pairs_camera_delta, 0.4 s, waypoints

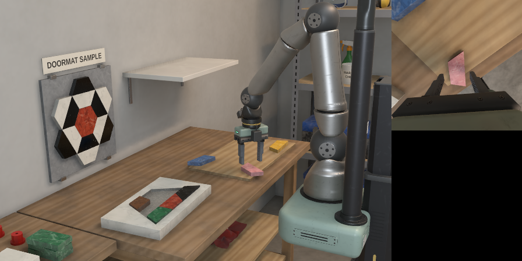R 194 101 1735, 1 96 27, 91 -12 40, 63. Camera 1490, -2 -96 -28

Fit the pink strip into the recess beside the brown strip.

position x=+1 y=+24 z=+7 rotation rx=+0.3 ry=-0.4 rz=-0.3
